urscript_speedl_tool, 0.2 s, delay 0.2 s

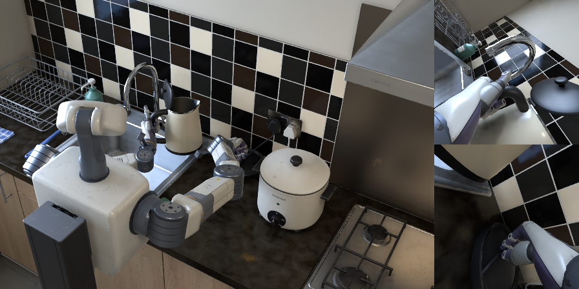R 110 1447 1743, 44 89 12, 4 -16 99, 0, tips 12 38 125, 21 50 125, 4 45 125, -13 47 122, -28 49 109. L -189 1291 1816, 69 -22 69, 71 4 -70, 0, tips 65 -96 79, 21 -34 66, 5 -35 56, -11 -34 54, -29 -43 66. Base. Camera 1479, 1 62 79, 100 -2 0

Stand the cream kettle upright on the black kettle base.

speedl(in_tool([-0.015, 0.001, -0.030, 0.00, 0.00, 0.00]), a=5) # right
rq_move(205) # right
set_thumb([-0.001, -0.078, 0.009]) # right
set_index([0.002, 0.071, 0.005]) # right
set_middle([0.000, 0.063, 0.007]) # right
set_ring([-0.003, 0.042, 0.000]) # right
set_little([-0.001, 0.050, 0.001]) # right
speedl(in_tool([0.000, 0.000, 0.000, 0.00, 0.00, 0.00]), a=5) # left
rq_move(255) # left
set_thumb([0.000, 0.000, 0.000]) # left
set_index([0.000, 0.000, 0.000]) # left
set_middle([0.000, 0.000, 0.000]) # left
set_ring([0.000, 0.000, 0.000]) # left
set_little([0.000, 0.000, 0.000]) # left
set_base([0.000, 0.000, 0.00])
